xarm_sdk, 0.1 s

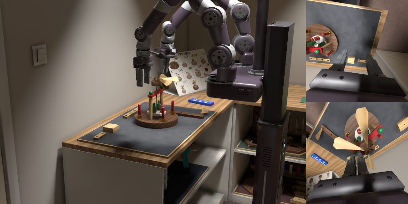R 445 -72 293, 16 -11 -98, 55 84 0, 11. L 417 220 291, 0 -1 -100, 6 100 -1, 57. Base. Camera -410 1840 728, 42 -87 -28, -90 -43 0
right.set_servo_cartesian([444.9, -72.2, 292.7, -179.9, 11.0, 147.0])
right.set_gripper_position(98)
left.set_servo_cartesian([416.8, 219.9, 291.4, -179.7, 0.2, 176.6])
left.set_gripper_position(517)
base.move(0.0, 0.0, 0.0)

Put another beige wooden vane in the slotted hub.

right.set_servo_cartesian([418.1, -123.3, 287.6, -179.6, 12.3, 139.1])
right.set_gripper_position(126)
left.set_servo_cartesian([416.8, 219.1, 291.6, -179.8, 0.3, 176.6])
base.move(0.0, 0.1, 0.0)
